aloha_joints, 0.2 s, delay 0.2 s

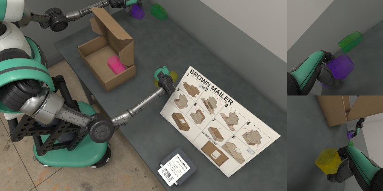R joints 40 33 -25 71 80 -66 -106, 615 -220 864, 56 7 -82, -12 99 0, 63, tips 15 7 125, 21 84 125, 4 85 126, -13 84 122, -27 82 109. L joints 45 16 -11 55 2 -40 21, 729 335 860, 32 9 -94, -92 -22 -33, 67, tips 15 -5 125, 21 -87 125, 4 -86 125, -13 -87 122, -28 -84 109. Torso joints 287. Base. Camera 201 -694 1794, 25 42 -87, 88 -48 2
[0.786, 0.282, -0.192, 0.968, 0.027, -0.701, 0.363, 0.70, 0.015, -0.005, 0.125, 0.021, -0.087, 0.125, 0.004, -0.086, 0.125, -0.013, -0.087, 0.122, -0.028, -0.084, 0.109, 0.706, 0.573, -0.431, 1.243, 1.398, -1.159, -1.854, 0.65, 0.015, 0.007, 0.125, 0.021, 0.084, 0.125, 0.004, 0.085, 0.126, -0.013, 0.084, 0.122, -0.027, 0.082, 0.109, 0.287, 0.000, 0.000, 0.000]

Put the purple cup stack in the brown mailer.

[0.786, 0.283, -0.191, 0.972, 0.028, -0.705, 0.363, 0.54, 0.015, -0.016, 0.125, 0.021, -0.081, 0.125, 0.005, -0.082, 0.124, -0.012, -0.087, 0.122, -0.027, -0.085, 0.109, 0.719, 0.584, -0.427, 1.269, 1.397, -1.179, -1.823, 0.50, 0.016, 0.019, 0.125, 0.021, 0.077, 0.125, 0.004, 0.082, 0.125, -0.013, 0.083, 0.122, -0.027, 0.082, 0.109, 0.287, 0.000, 0.000, 0.000]
